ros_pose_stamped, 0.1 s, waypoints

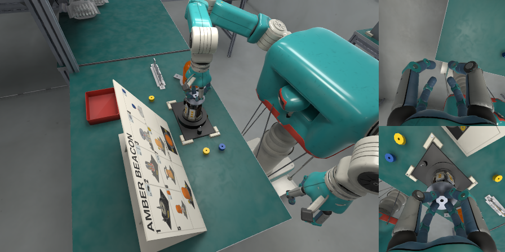R 464 -161 893, 0 -1 -100, -15 -99 1, 18, tips 0 -15 122, 15 0 123, 0 16 123, -16 0 122. L 400 289 931, -1 1 -100, 81 -58 -1, 36, tips 0 25 123, 25 0 123, 0 -25 123, -25 0 123. Camera 733 271 1398, -30 -51 -81, -90 42 7
right_pose: {position: {x: 0.4638, y: -0.1610, z: 0.8932}, orientation: {x: 0.997, y: -0.074, z: -0.001, w: 0.003}}
right_gripper: {position: 0.0176}
right_thumb: {thumb_x: 0.0000, thumb_y: -0.0147, thumb_z: 0.1223}
right_index: {index_x: 0.0151, index_y: 0.0000, index_z: 0.1226}
right_middle: {middle_x: 0.0000, middle_y: 0.0163, middle_z: 0.1226}
right_ring: {ring_x: -0.0161, ring_y: 0.0000, ring_z: 0.1223}
left_pose: {position: {x: 0.4003, y: 0.2886, z: 0.9313}, orientation: {x: -0.889, y: -0.458, z: 0.001, w: 0.005}}
left_gripper: {position: 0.0362}
left_thumb: {thumb_x: 0.0000, thumb_y: 0.0248, thumb_z: 0.1232}
left_index: {index_x: 0.0247, index_y: 0.0000, index_z: 0.1229}
left_middle: {middle_x: 0.0000, middle_y: -0.0248, middle_z: 0.1234}
left_ring: {ring_x: -0.0246, ring_y: 0.0000, ring_z: 0.1232}

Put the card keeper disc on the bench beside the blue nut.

right_pose: {position: {x: 0.4655, y: -0.0524, z: 0.8981}, orientation: {x: 0.997, y: -0.074, z: -0.001, w: 0.003}}
right_gripper: {position: 0.0023}
right_thumb: {thumb_x: 0.0000, thumb_y: -0.0100, thumb_z: 0.1205}
right_index: {index_x: 0.0096, index_y: 0.0000, index_z: 0.1194}
right_middle: {middle_x: 0.0000, middle_y: 0.0091, middle_z: 0.1188}
right_ring: {ring_x: -0.0100, ring_y: 0.0000, ring_z: 0.1195}
left_pose: {position: {x: 0.4000, y: 0.2887, z: 0.9312}, orientation: {x: -0.889, y: -0.458, z: 0.002, w: 0.004}}
left_gripper: {position: 0.0359}
left_index: {index_x: 0.0249, index_y: 0.0000, index_z: 0.1229}
left_middle: {middle_x: 0.0000, middle_y: -0.0247, middle_z: 0.1235}
left_ring: {ring_x: -0.0248, ring_y: 0.0000, ring_z: 0.1233}
